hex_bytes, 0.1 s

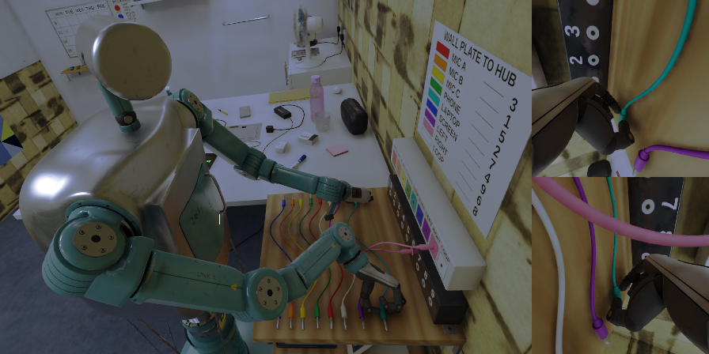R 178 774 392, -6 74 -67, 100 3 -6, 8, tips 17 31 107, 18 63 108, 7 44 74. L 206 775 824, 3 75 66, -100 -3 8, 7, tips 18 -31 106, 18 -63 108, 7 -43 74. Base. Camera 778, -9 60 79, 99 15 0

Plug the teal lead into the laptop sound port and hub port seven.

80B7F680A800800800EB880080080080080080080080080080E7FA810800800800ECB800800800800800800800800800800800800
